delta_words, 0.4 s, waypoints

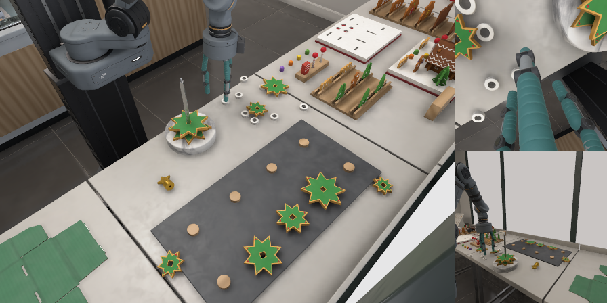R -47 653 804, -5 100 -5, -56 -7 -83, 68. Base. Camera 725, -3 77 64, 100 3 0

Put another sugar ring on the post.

R right 20 down 10 away 32 tipaway 3 ccw 3 tipright 3 close 24
